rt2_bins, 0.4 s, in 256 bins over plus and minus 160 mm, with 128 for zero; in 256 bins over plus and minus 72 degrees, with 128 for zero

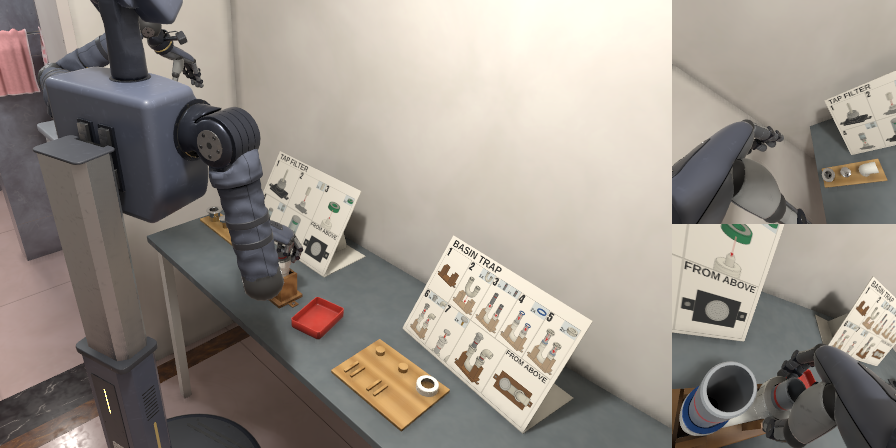R 366 -144 141, 0 0 -100, 60 -80 0, 50, tips 16 15 125, 24 80 126, 7 80 125, -10 43 56, -22 42 51. L 484 273 546, 0 0 -100, -100 0 0, 96, tips 15 12 123, 21 -106 124, 4 -106 125, -13 -107 122, -28 -104 102. Base. Camera -703 -885 1001, 77 41 -50, 48 -87 3

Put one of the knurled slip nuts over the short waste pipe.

0 129 128 128 128 128 199 89 127 123 128 128 132 128 128 132 128 128 127 131 128 127 130 128 128 128 128 128 128 0 128 128 128 128 128 128 128 128 128 128 128 128 128 128 128 128 128 128
